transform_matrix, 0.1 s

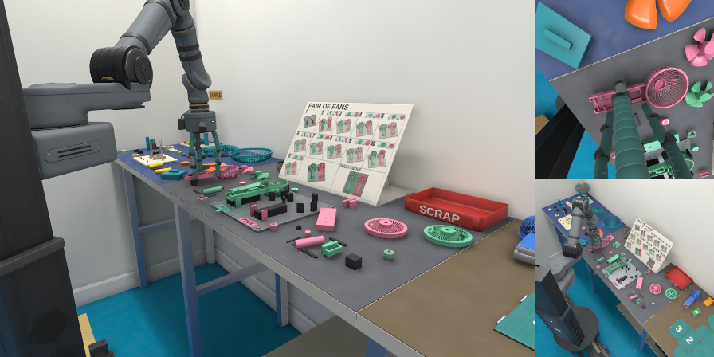R 540 -28 40, 0 -1 -100, 99 -14 0, 73. Base. Camera -408 -688 319, 88 40 -26, 40 -91 -3
matrix: 0.140 0.990 0.001 0.540 0.990 -0.140 -0.005 -0.028 -0.005 0.002 -1.000 0.040; gripper: 0.073
base: 0.000 0.000 0.000

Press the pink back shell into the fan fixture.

matrix: 0.138 0.990 0.002 0.540 0.990 -0.138 -0.006 -0.028 -0.006 0.003 -1.000 0.039
